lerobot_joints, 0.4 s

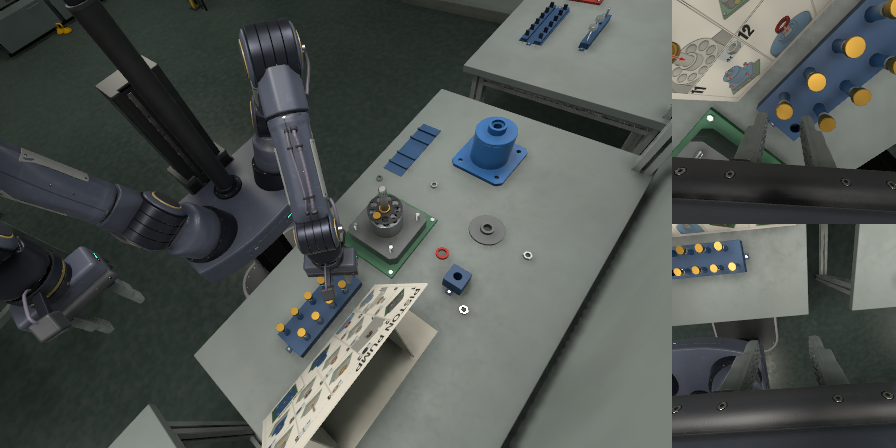R joints 2 -12 2 97 -20 95 -1, 302 -320 1202, 0 0 -100, 0 -100 0, 50. L joints -36 48 -9 96 -15 47 -9, 437 -13 916, 0 0 -100, -77 -64 0, 33. Torso joints 539. Base. Camera 733 -143 1649, -46 28 -84, 74 65 -19
{"right_j1.pos": 1.6, "right_j2.pos": -12.2, "right_j3.pos": 2.1, "right_j4.pos": 97.4, "right_j5.pos": -19.6, "right_j6.pos": 94.5, "right_j7.pos": -1.3, "right_grip.pos": 46, "left_j1.pos": -36.4, "left_j2.pos": 48.3, "left_j3.pos": -8.8, "left_j4.pos": 96.1, "left_j5.pos": -14.7, "left_j6.pos": 47.0, "left_j7.pos": -8.9, "left_grip.pos": 30, "t1.pos": 538.7, "forward.pos": 0.0, "left.pos": 0.0, "turn_left.pos": 0.0}

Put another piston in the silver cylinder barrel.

{"right_j1.pos": 1.6, "right_j2.pos": -12.2, "right_j3.pos": 2.1, "right_j4.pos": 97.4, "right_j5.pos": -19.6, "right_j6.pos": 94.5, "right_j7.pos": -1.3, "right_grip.pos": 46, "left_j1.pos": -35.6, "left_j2.pos": 51.7, "left_j3.pos": -9.1, "left_j4.pos": 96.7, "left_j5.pos": -15.2, "left_j6.pos": 42.9, "left_j7.pos": -8.6, "left_grip.pos": 30, "t1.pos": 538.8, "forward.pos": 0.0, "left.pos": -0.1, "turn_left.pos": 0.0}
